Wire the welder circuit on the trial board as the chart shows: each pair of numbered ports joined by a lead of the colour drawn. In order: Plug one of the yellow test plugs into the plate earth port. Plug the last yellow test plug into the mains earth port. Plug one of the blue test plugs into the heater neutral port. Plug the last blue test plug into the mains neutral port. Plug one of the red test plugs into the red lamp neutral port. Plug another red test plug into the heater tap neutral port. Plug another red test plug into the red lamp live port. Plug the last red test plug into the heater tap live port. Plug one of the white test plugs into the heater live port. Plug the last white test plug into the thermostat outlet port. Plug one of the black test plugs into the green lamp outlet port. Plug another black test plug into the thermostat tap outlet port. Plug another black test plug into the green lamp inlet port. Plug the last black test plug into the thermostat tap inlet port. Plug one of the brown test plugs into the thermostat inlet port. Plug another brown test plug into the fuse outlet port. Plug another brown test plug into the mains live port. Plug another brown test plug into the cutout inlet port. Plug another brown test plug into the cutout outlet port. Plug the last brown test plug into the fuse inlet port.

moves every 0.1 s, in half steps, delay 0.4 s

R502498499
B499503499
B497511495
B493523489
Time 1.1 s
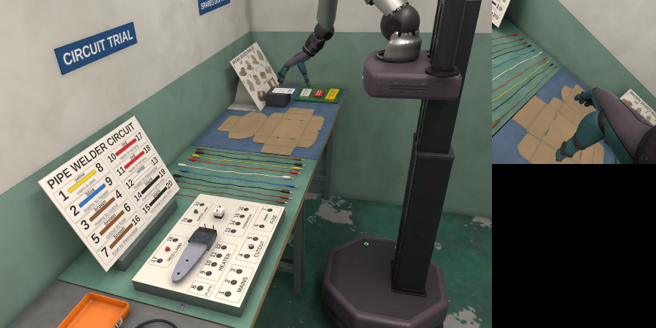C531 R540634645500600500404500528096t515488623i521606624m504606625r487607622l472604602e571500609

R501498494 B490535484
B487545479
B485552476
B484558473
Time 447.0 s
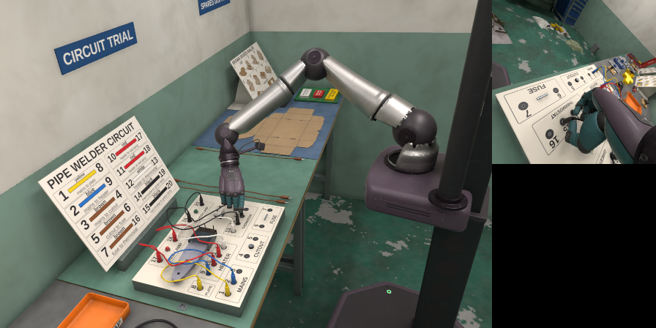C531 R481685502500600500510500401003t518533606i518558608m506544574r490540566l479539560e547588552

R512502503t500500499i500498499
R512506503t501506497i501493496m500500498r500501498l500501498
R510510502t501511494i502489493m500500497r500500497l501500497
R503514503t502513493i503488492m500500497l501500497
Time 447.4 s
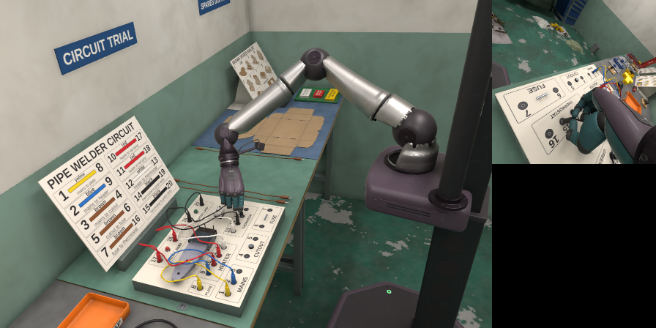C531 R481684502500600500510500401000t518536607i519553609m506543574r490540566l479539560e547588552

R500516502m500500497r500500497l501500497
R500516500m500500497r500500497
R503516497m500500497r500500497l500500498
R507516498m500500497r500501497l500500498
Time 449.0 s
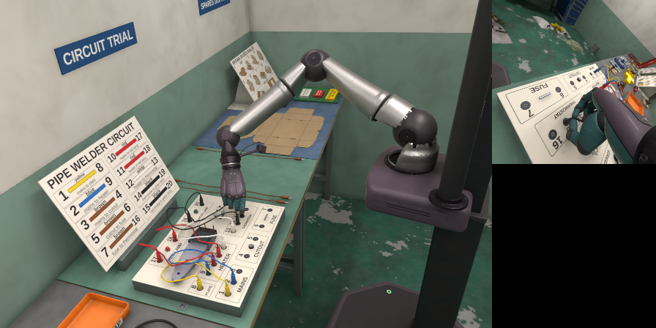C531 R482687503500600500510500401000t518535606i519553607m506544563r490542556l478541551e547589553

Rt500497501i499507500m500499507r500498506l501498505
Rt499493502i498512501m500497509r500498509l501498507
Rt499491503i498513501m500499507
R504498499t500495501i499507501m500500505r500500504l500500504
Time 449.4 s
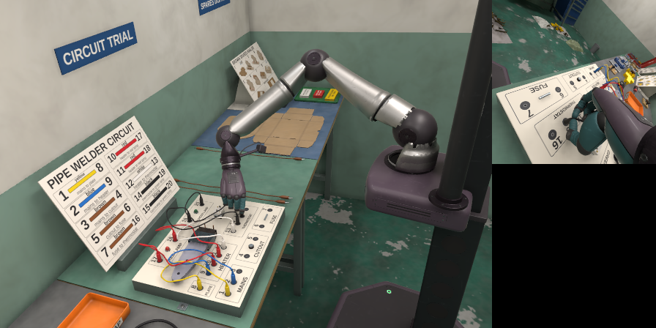C531 R482687503500600500510500401000t518536606i519553607m506544563r490542556l478541552e547589553

R502488499t500498499m500503506
R502474499t500500499m500503506r500500501
R502456499i500499500m499502505
R502440499
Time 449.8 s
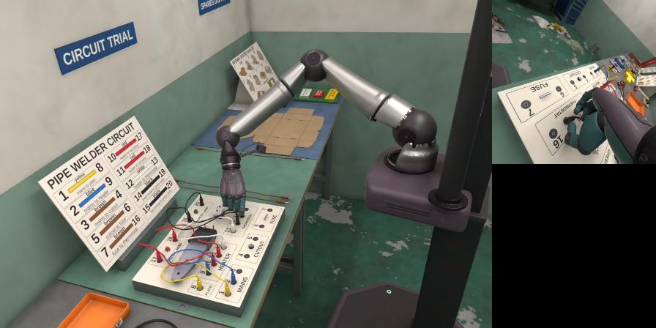C531 R482687503500600500510500401011t517528608i517566608m506542572r490540565l479539559e547589553

R502430499m500500499
R502428499
R503438497m500500498
R502452499m500499498
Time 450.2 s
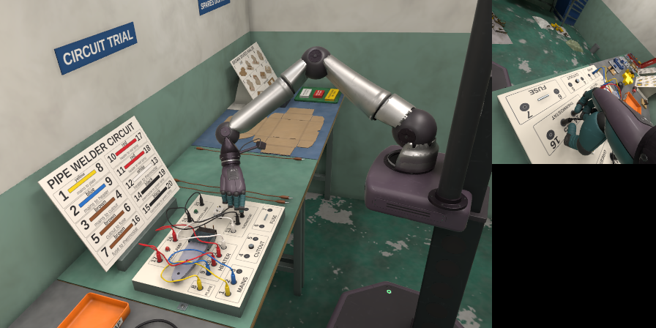C531 R482681503500600500510500401012t517528607i517566608m506544578r490540566l478539560e549586553

R502470499
hold
hold
hold
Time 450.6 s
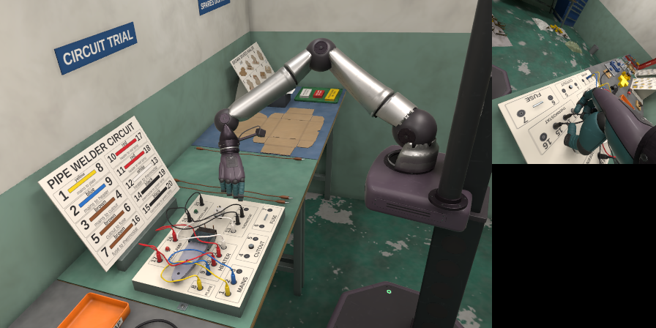C531 R482671502500600500510500401012t517528607i517565608m506544575r490540566l478539560e552580551

hold
R508496508499506498500t500501500i500499500
R516496518497514495500
R525494533496526491500
R533494543495534486500
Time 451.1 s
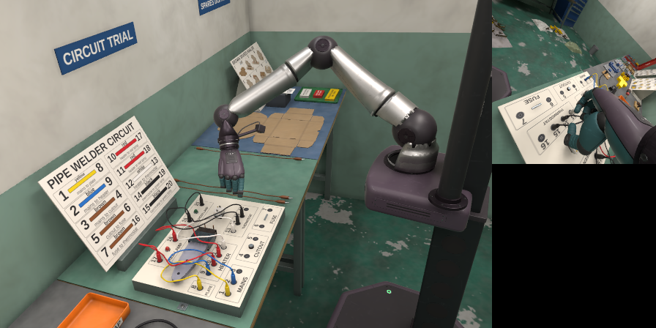C531 R482669502500600500510500401011t518528607i517565608m506543574r490540566l478539560e552579551

R537494548494538484500
R539494551494540482500
R539492551494542482500
R539492551494542482500
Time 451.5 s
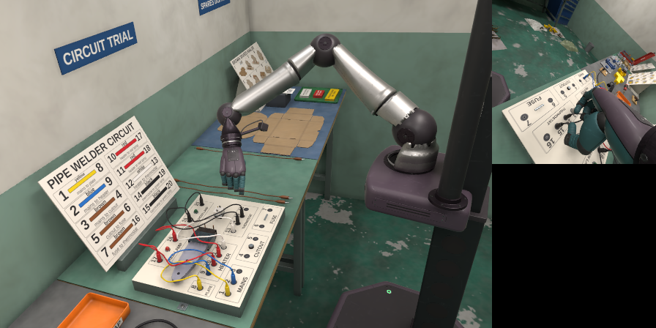C531 R485668506504600498498498400010t518529607i518565608m506543574r490540566l478539560e556577554

R539494551494542484500
R538494553496542484500
R541498551494542484500
R540502553494542484500
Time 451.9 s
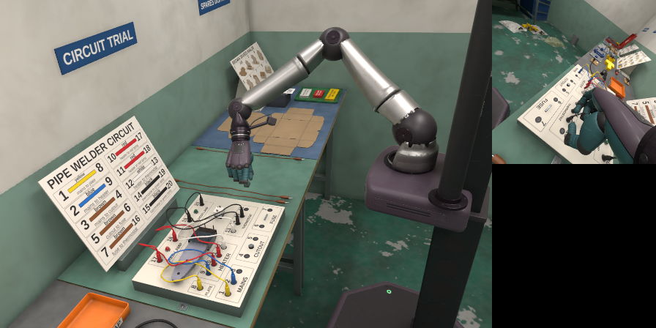C531 R492668514513599493475496403010t518529607i518565608m506543574r490540566l478539560e564574558

R542512554494540482500
R542526556496540483500
R540548553496534484500
R538570547497528489500
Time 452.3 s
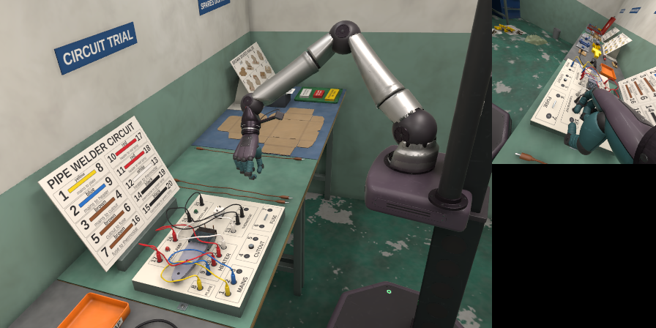C531 R498667523520597485452497412010t518529607i518565608m506543574r490540566l478539560e572571560

R532590537
R524596527499508498500
R518586519
R512568511
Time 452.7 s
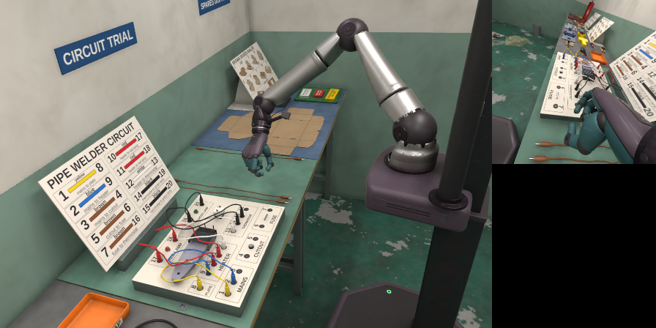C531 R505674531525594478435499424010t518529607i518565608m506543574r490540566l478539560e577572564

R509542506
hold
hold
hold
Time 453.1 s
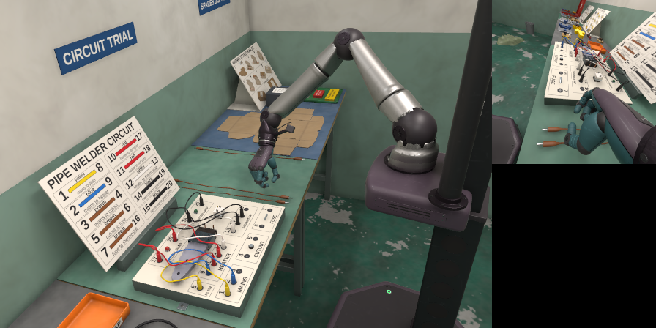C531 R508688535525594476432500427010t518529607i518565608m506543574r490540566l478539560e576580570

hold
Rt500511506i503493502
Rt499513506
Rt500514505i503493502
Rt501513502i501492501
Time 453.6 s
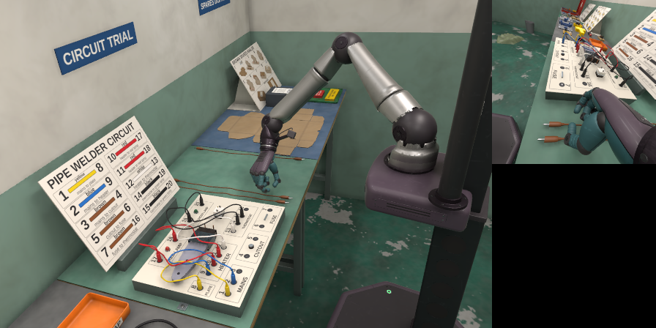C531 R509691536525594476432500427010t518529607i518565608m506543574r490540566l478539560e575582571

Rt501508503i501492501
Rt500504504i500492501
Rt499502503i499492500
Rt500501502i499492500
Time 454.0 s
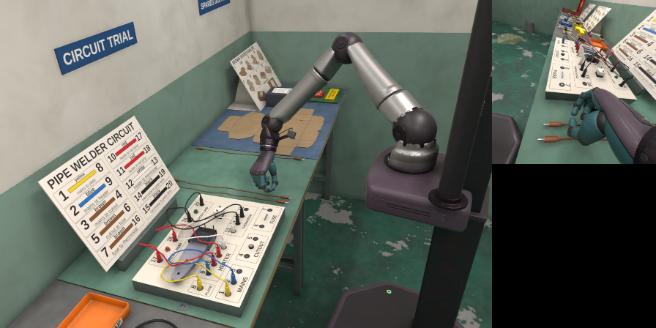C531 R509691535525594476432500427000t517544614i521556611m506543574r490540566l478539560e575582570

Rt500501502i499492500
Rt500501502i499492500
Rt500501502
Rt499499502i499492499
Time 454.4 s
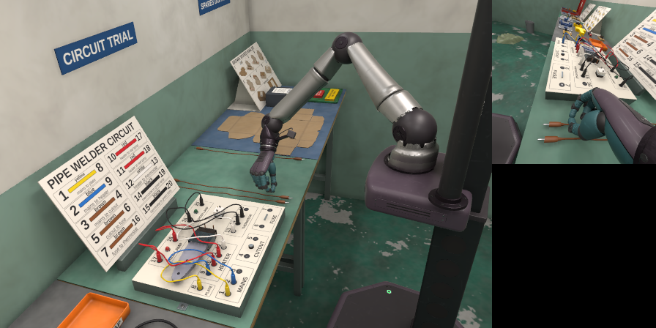C531 R509691535525594476432500427000t516543620i521553616m506543574r490540566l478539560e575582570

Rt500499501i500494500
Ri500496501
Rt500501500i500502503
Rt500502500i500504503
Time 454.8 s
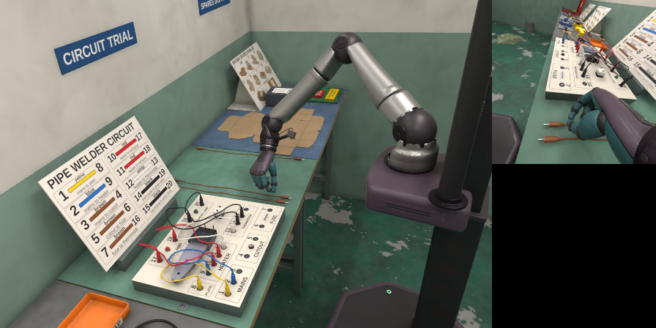C531 R509691535525594476432500427000t515539624i520549618m506543574r490540566l478539560e575582570

Ri500506503
Ri500505503
Ri500504503
hold
Ri500501500
